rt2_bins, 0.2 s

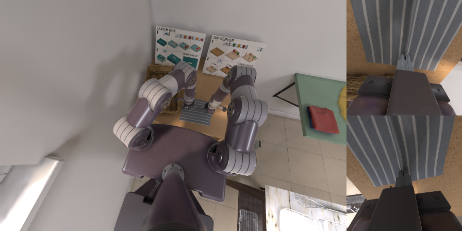R 423 -166 823, 1 0 -100, 100 2 1, 2. L 416 9 822, 0 0 -100, -100 -2 0, 2. Base. Camera -1 13 1690, 35 9 -93, 25 -97 0

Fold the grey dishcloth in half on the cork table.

0 119 125 153 128 128 128 255 119 125 153 128 128 128 248 128 128 128
